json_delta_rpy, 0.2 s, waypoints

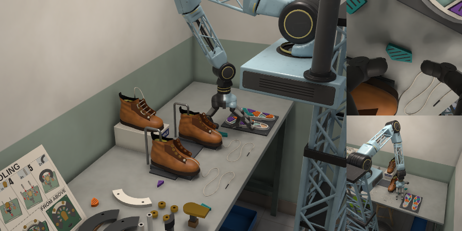R 417 -157 41, -5 4 -100, -89 -46 3, 48, tips 0 -37 158, 30 125 157, 0 35 161, -30 124 157. Camera -323 1329 945, 51 -73 -45, -83 -55 -3

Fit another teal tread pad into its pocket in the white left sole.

{"arm": {"position": {"x": -0.5, "y": 10.0, "z": -16.5}, "rotation": {"roll": 0.0, "pitch": 0.1, "yaw": 2.5}, "grip": 0.32, "thumb": {"thumb_x": 0.0, "thumb_y": -0.1, "thumb_z": -0.1}, "index": {"index_x": 0.0, "index_y": 0.5, "index_z": -0.6}, "middle": {"middle_x": 0.0, "middle_y": 0.1, "middle_z": -0.1}, "ring": {"ring_x": 0.0, "ring_y": -1.1, "ring_z": 0.9}}}
